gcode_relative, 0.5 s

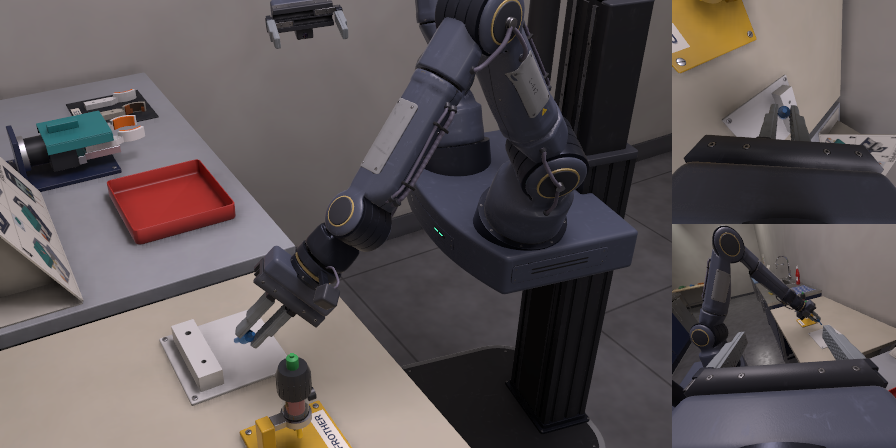R 365 -115 346, 11 98 -14, 99 -12 -6, 110. L 591 341 91, 70 -6 -72, 68 -25 69, 16. Camera 710 1176 791, -24 -81 -53, -95 30 -2

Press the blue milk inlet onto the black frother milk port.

T2 G91 G1 X-59.3 Y74.7 Z0.7 A-38.1 B11.4 C43.8 S0.0
